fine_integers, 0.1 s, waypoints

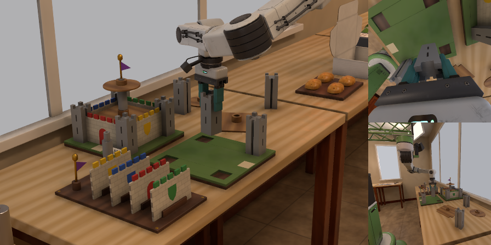R 610 147 160, 1 0 -100, 98 -20 0, 50. Base. Camera -371 1609 771, 56 -75 -35, -81 -59 -2
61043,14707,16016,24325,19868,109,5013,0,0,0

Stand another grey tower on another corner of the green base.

52905,23247,16677,23708,20603,106,4021,-20,1,-2
